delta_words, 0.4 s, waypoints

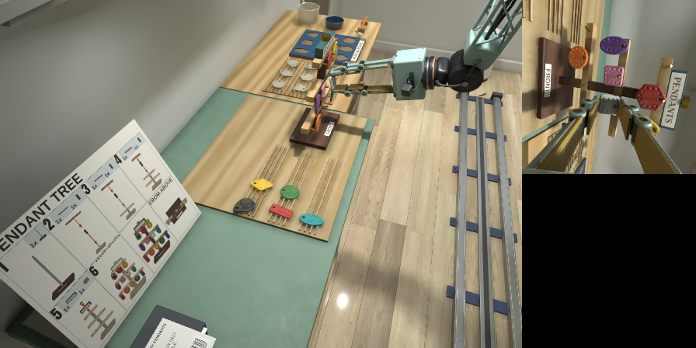R 237 616 1079, -88 29 37, -27 -96 12, 43. Base. Camera 1656, 0 68 73, 100 0 0

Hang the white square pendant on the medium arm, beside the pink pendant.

R left 5 down 5 away 3 tipaway 4 tipleft 10 close 5 B500500500
